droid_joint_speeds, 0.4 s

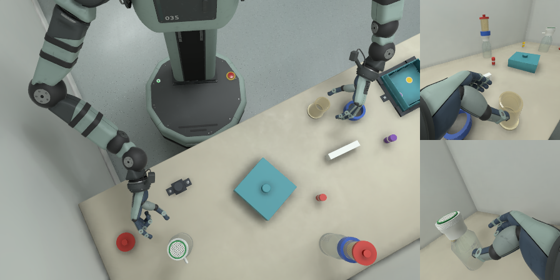R joints 51 39 89 88 -30 41 -36, 631 -130 896, 67 65 -37, 69 -72 -1, 38, tips 13 5 105, 13 73 105, 5 37 62, -8 34 55. L joints 76 108 51 99 -7 -33 -63, 302 443 872, 13 -69 -71, -98 -18 -1, 66, tips 13 0 104, 18 -79 105, 3 -79 105, -10 -79 102. Torso joints 785. Base. Camera 607 16 1906, -21 2 -98, 8 100 1

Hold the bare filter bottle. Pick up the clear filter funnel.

[-0.02, -0.15, -0.02, -0.23, -0.04, -0.10, 0.06, 0.54, 0.000, 0.000, 0.000, 0.000, 0.000, 0.000, 0.000, 0.000, 0.000, 0.000, 0.000, 0.000, 0.00, 0.01, 0.01, 0.01, 0.01, 0.01, -0.01, 0.18, 0.000, 0.000, 0.000, 0.000, 0.000, 0.000, 0.000, 0.000, 0.000, 0.000, 0.000, 0.000, 0.000, 0.000, 0.000, 0.000]
